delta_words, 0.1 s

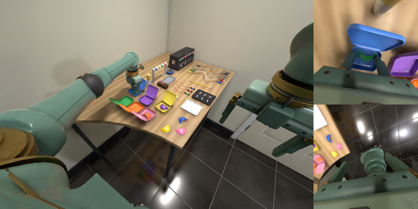R 226 241 144, 0 100 0, 68 0 -74, 110. L -142 461 605, 1 100 0, 67 -1 -74, 56. Camera 478, 0 70 71, 100 0 0

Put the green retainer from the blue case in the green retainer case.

L down 5 tipaway 0 open 1
